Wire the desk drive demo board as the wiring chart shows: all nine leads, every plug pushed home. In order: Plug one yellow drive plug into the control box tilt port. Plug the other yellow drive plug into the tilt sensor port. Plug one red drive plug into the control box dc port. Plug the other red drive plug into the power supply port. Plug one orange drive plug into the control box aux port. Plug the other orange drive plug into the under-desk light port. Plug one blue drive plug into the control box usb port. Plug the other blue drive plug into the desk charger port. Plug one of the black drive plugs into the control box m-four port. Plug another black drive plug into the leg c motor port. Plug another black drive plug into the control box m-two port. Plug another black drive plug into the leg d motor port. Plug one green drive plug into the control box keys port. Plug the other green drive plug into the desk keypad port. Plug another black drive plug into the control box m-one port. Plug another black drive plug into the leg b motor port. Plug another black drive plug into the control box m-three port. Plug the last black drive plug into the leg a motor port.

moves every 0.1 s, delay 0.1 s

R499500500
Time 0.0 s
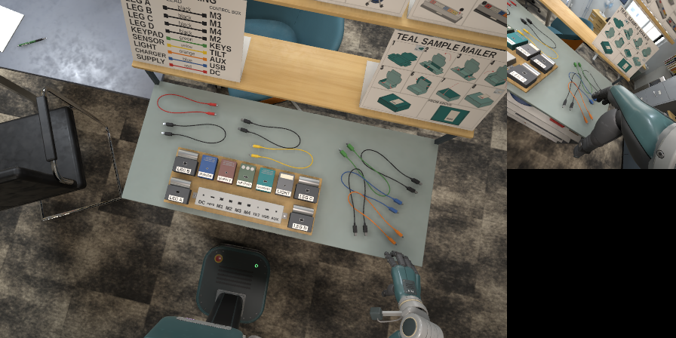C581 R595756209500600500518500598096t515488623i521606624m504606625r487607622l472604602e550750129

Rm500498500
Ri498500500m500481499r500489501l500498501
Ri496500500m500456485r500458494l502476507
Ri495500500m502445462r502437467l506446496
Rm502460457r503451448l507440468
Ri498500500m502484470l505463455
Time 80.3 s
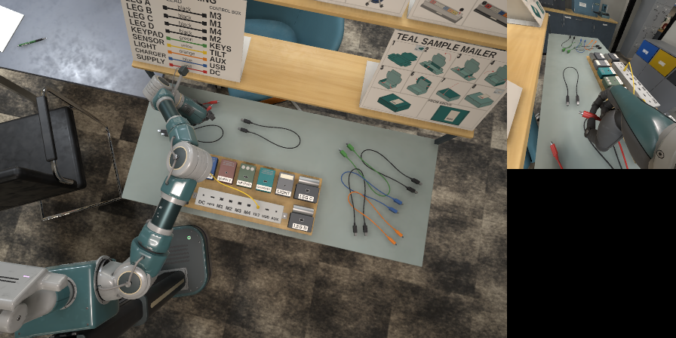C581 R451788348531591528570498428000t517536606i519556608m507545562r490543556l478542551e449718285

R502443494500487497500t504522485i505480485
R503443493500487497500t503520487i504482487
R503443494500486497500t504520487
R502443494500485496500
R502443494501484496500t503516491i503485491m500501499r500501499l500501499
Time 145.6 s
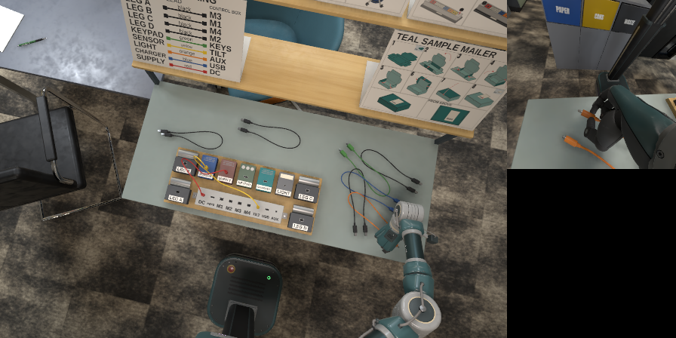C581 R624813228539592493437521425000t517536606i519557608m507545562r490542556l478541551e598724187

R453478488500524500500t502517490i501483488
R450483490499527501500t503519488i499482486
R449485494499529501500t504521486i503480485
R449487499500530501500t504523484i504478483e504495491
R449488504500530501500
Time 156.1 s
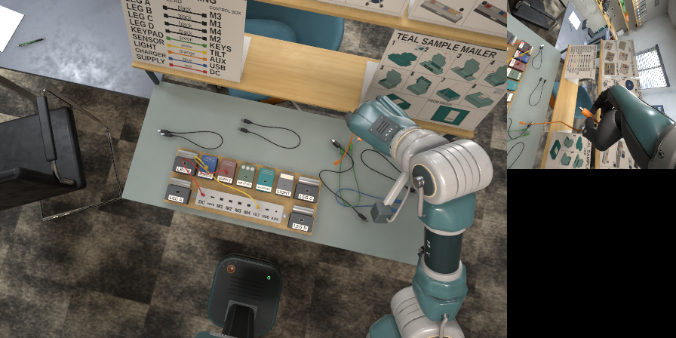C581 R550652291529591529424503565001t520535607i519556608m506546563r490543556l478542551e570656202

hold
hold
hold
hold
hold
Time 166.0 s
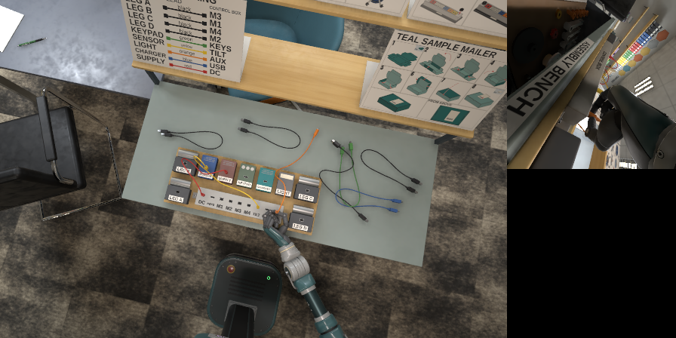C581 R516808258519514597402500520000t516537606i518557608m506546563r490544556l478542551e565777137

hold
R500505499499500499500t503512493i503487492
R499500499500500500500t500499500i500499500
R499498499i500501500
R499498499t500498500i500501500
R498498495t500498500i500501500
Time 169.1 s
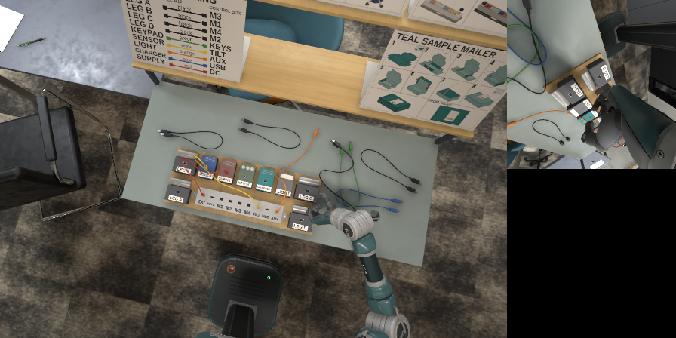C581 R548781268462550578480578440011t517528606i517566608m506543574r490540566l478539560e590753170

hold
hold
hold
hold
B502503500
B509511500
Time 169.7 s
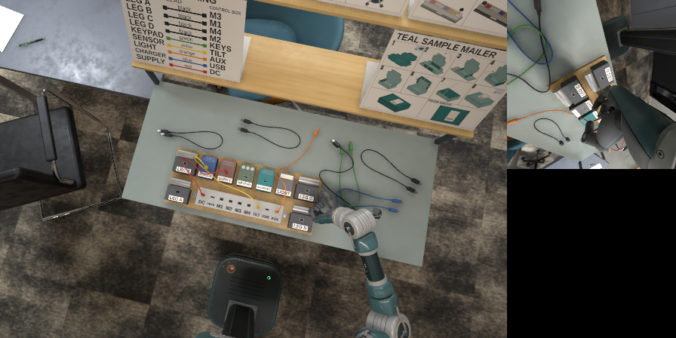C581 R549781269462550578482578441011t517528606i517566608m506543574r490540566l478539560e591752170

R498500500 B518522499
B527533499
B534542499
B538547499
B539548499
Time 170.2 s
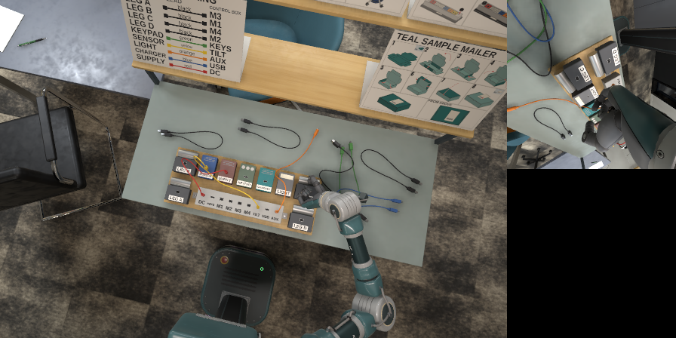C581 R537781284462550578481578441011t517528606i517566608m506543574r490540566l478539560e581752183

B537546499
B533540499
B526532499
B517521500
hold
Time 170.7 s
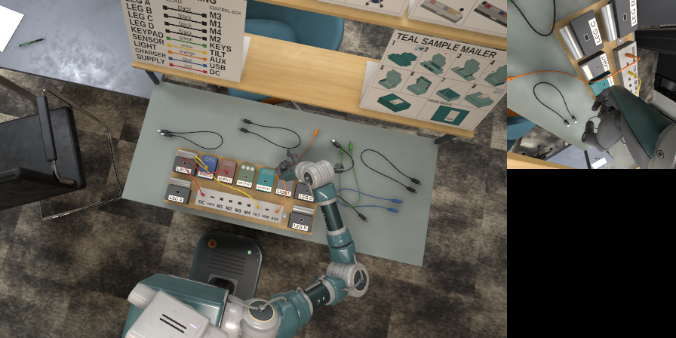C581 R521782304462550578481578440011t517528606i517566608m506543574r490540566l478539560e563752205

hold
hold
hold
hold
hold
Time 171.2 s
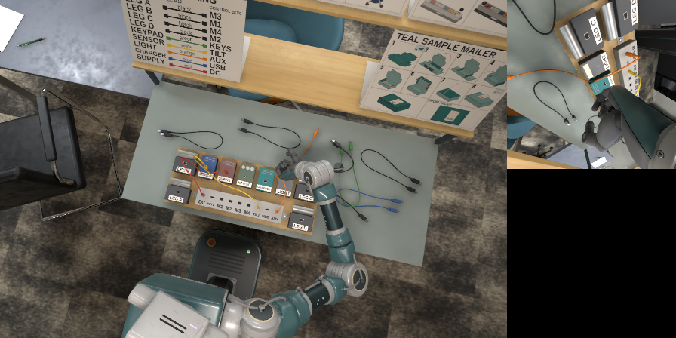C581 R521781305462550578481578441011t517528606i517566608m506543574r490540566l478539560e562752206

hold
hold
hold
R515499512493493494500
R530498525486486487500
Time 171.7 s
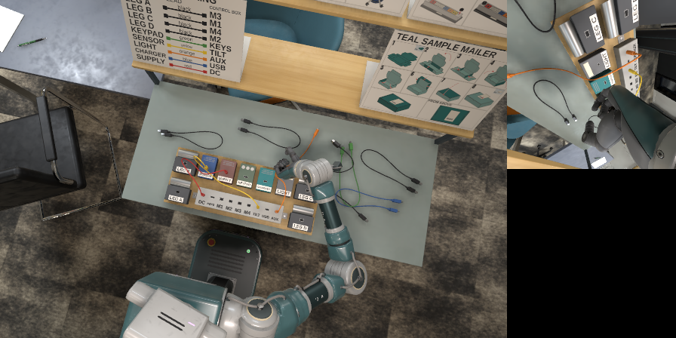C581 R521782306462551577482578440011t517528606i517566608m506543574r490540566l478539560e561752207

R535496532483481482500
R532496528483479478500
R529495521486479475500
R525495515488479473500
R524497511491479472500e489471530
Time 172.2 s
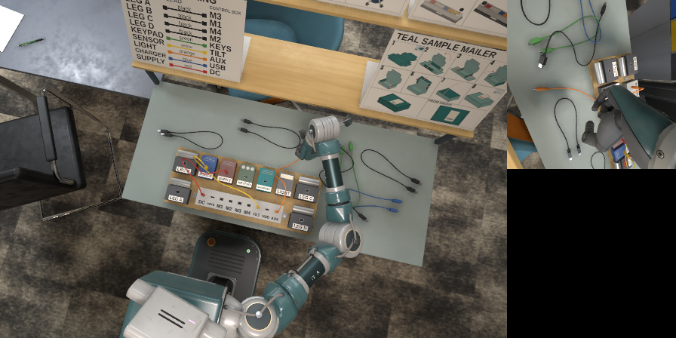C581 R538782319465582546531556423011t517528606i517566608m506543574r490540566l478539560e555739234

R523501510494479471500
R522508511498479470500
R520516513501479471500
R516526514505479471500
R512536514508479472500
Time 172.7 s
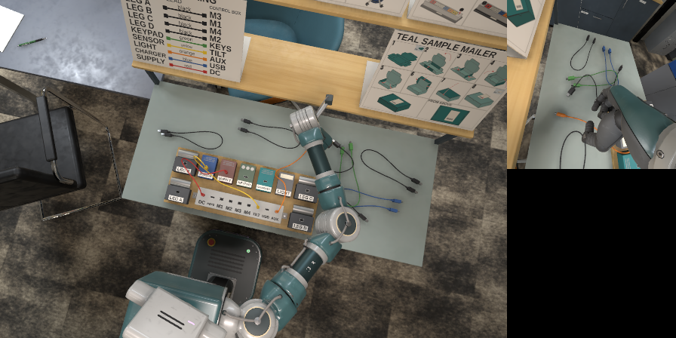C581 R552787325497594533578523442011t517528606i517566608m506543574r490540566l478539560e551731244

R507547514510481476500
R503554514510484481500e487514506
R500552509507490488500e484508510
R499540504e483508510
R498523500e488507506
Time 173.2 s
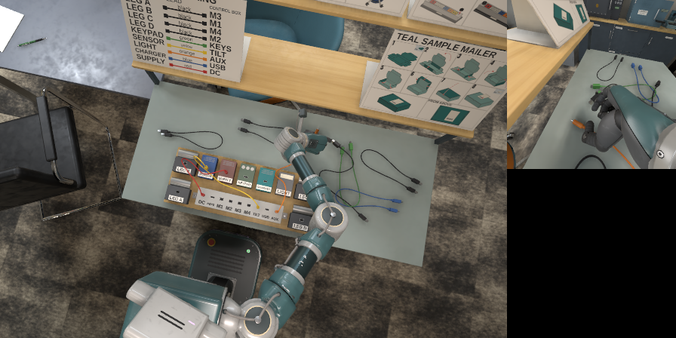C581 R556811332517587547594500466011t517528606i517566608m506543574r490540566l478539560e546737245

R498508498
hold
R499499499
hold
R499501501
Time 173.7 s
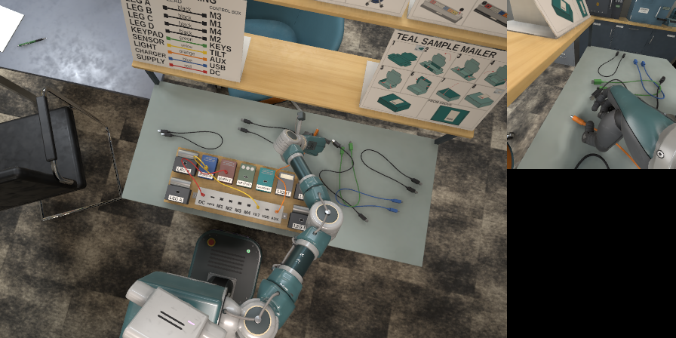C581 R556815332517587547594500466011t517528606i517566608m506543574r490540566l478539560e544738246

R502511509499499500500
R505522517
R503526515499499500500
R500523507e471509512
R500515501
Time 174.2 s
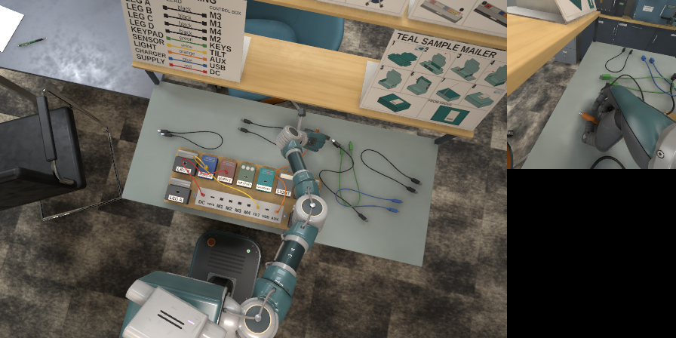C581 R557824338516588546595500467011t517528606i517566608m506543574r490540566l478539560e534742251

R500507499
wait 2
Rt500500501
hold
Rt500502501i500498501
Rt500504500i501495500
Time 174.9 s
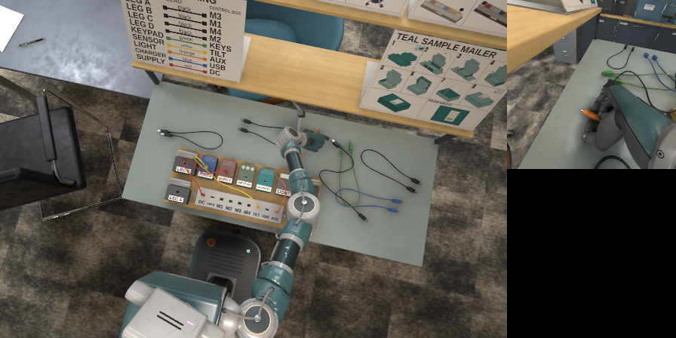C581 R558827338516587546595500467011t518528606i517566607m506543574r490540566l478539560e530744253

hold
Rt499503500i500495500
Rt499502500i500496500
Ri500496500
Rt499502500i500495500
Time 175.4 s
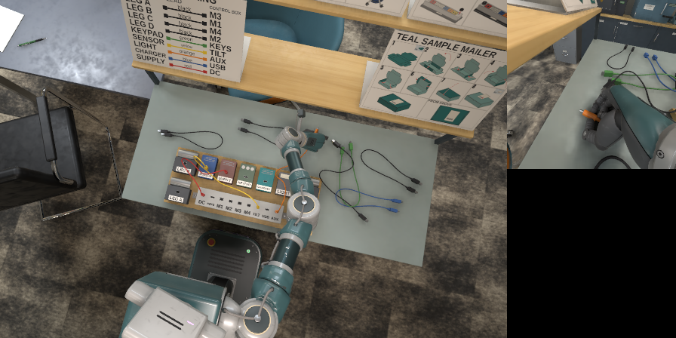C581 R558827338516587546595500467004t518533606i518559607m507543574r490540566l478539560e530744253

Rt500503500
Rt500504498i501496498
Rt501514493i503487492m500500498r500500498l501501498
Rt503522487i505480486m500500497r500500497
Rt503523486i505479485m500500497l501500497
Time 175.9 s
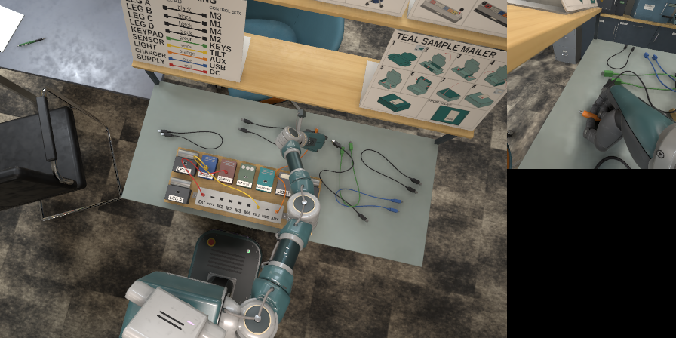C581 R558827338516587546594500467000t518535605i519557607m507543573r490540565l479539559e530744253

Rm500500497r500500497l501500497
R498498498t503523485m500500497r500500497
R498493498m500500497r500500497l500500498
R499486499t503521486i505480485m500500497r500500497l500500498
R499482499t502517490i504483489m500500497l500500498
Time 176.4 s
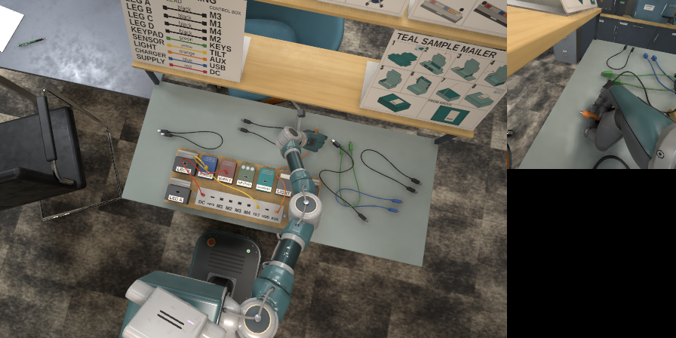C581 R558826338516587546594500467000t518536606i519557608m507543568r490540560l479539555e531743253

R499487499t502513493i503487492m500500497r500501497l500501498
Rt501510495i502489494m500500497l500501498
R498498499r500501498l500501498
Rm500501498r500501499
hold
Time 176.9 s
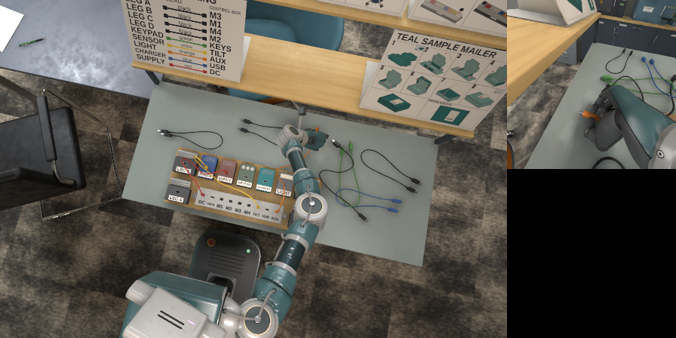C581 R557822338516587546595500467000t517536606i518557608m507544563r490541557l478541552e534740252

Rm500501499r499502499l500501499
hold
R500499498
hold
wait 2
R494482487499501500500
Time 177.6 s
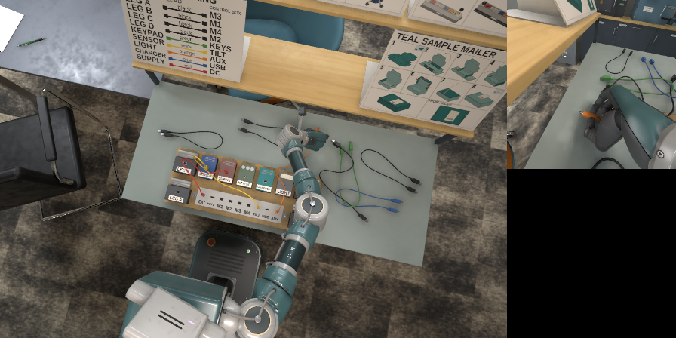C581 R558821338516587546595500467000t517536606i519557608m507545562r490543556l478542550e535740252

R489465474498503501500
R486457462493512504500t502512494i503488493
R485460458486521507500t502514492i503486491
R485463464483527510500t503516490i504484489
R486468471482529512500t503519488i504482487
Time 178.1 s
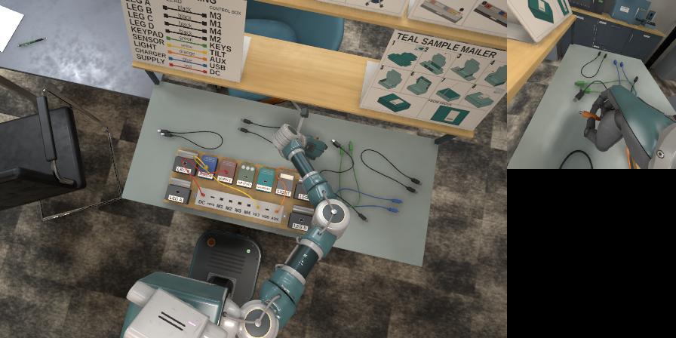C581 R553807323518592535588501453000t517536606i518557608m507545562r490543556l478542550e547732247

R488472477483529514500t503521487i505480486
R489475480484529516500t503523485i505478484e487487515
R491478482486529517500e488482515
R490480483488529518500e490481513
R490483483491530519500i505478483e496484508
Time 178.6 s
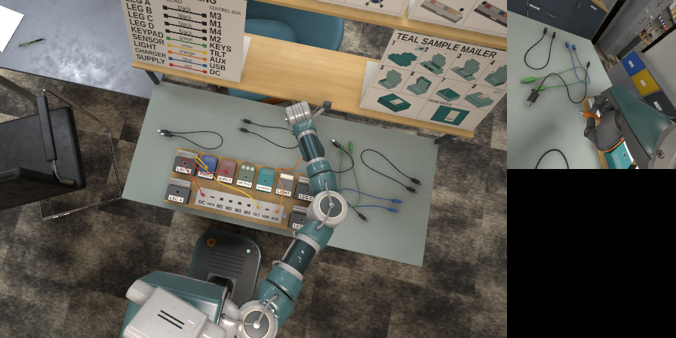C581 R547792310499600499549500413000t517536606i519556608m507545562r490543556l478542550e543725253

R489486482493530520500e504488500
R490489482495529521500e511492493
R490491482497529521500e518495487
R489494484499529521500e523502480
R488497486501530521500e528509471
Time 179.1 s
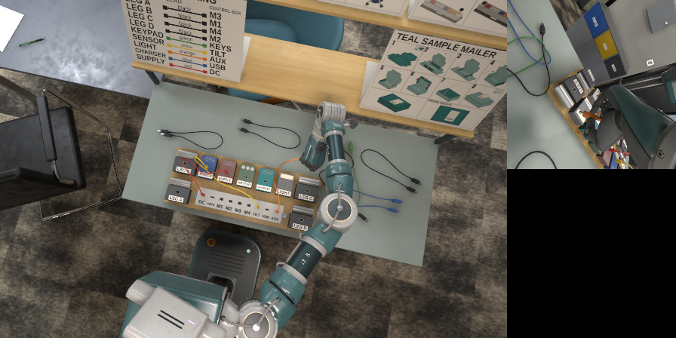C581 R541786301463593500499500400000t517536606i519556608m507545562r490543556l478542550e548718251

R489499489504530522500
R489500492506530521500
R488501492508529520500
R486502489510529519500
R483503483513530518500
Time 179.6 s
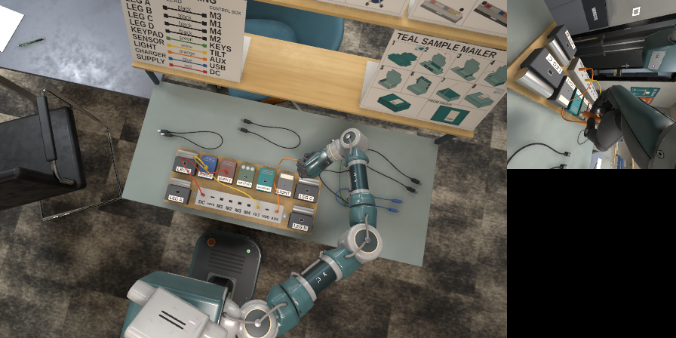C581 R534786298441573534449500414000t517536606i519556608m507545562r490543556l478542550e564724231

R480504476514530517500
R477510467514527515500
R475518464513523511500
R481528473508515506500
R489532486
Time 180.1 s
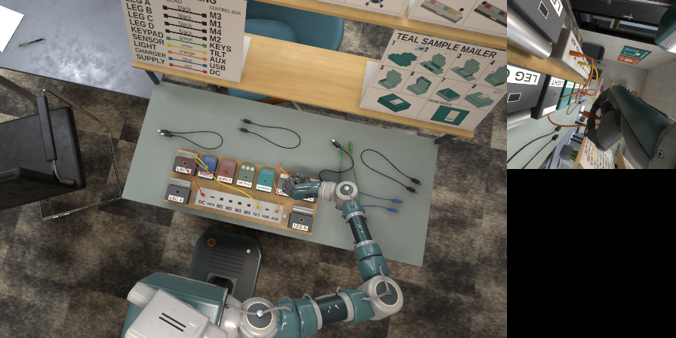C581 R525790287450549571418499443000t517536606i519556608m507545562r490543556l478542550e575727197

R495523496t504521486i505480485
R498509499t503517489i503483488m500501499r500501499
Rt503513492i503487491l500501499
R499499498t502510494i502490493
R498501498
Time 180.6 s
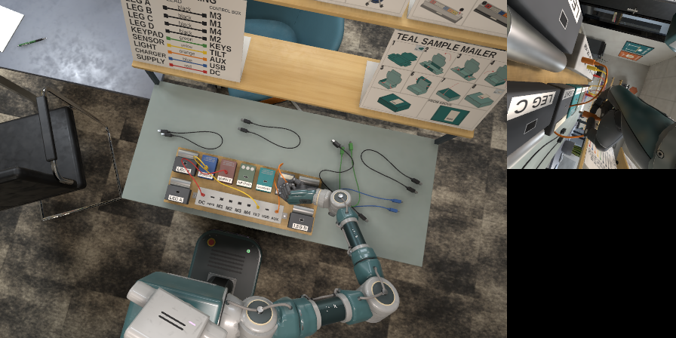C581 R522799283453546575415499447000t518536606i519556608m507546561r490544555l478542550e575731195

R498511498499500501500i502490494m500500501l501499501
R498520498
R498518498499500501500
R499511498
R499507499
